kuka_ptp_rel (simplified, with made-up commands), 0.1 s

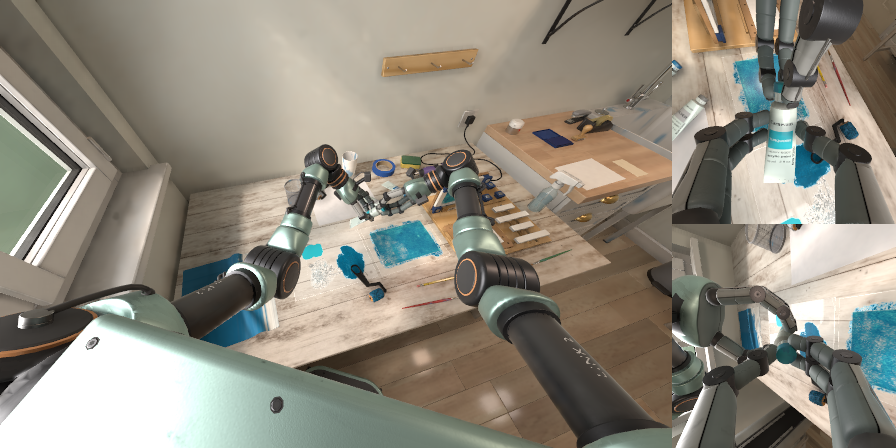R joints 54 -6 41 46 -101 76, 621 -9 202, -19 74 -65, 35 -57 -75, 9, tips 0 -14 144, 12 12 146, -12 12 146. L joints 40 -7 67 36 -100 24, 611 26 176, 0 -66 -75, -98 -15 13, 24, tips 0 19 145, 12 -21 146, -12 -23 146. Torso joints 751. Base. Head 14 52. Camera 128 18 726, 59 15 -79, 24 -97 0

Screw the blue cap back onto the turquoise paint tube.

R: PTP_REL {A1 0.05, A2 -0.06, A3 -0.04, A4 -0.22, A5 0.07, A6 12.02}
R: GRIP(0.0)
L: GRIP(9.4)
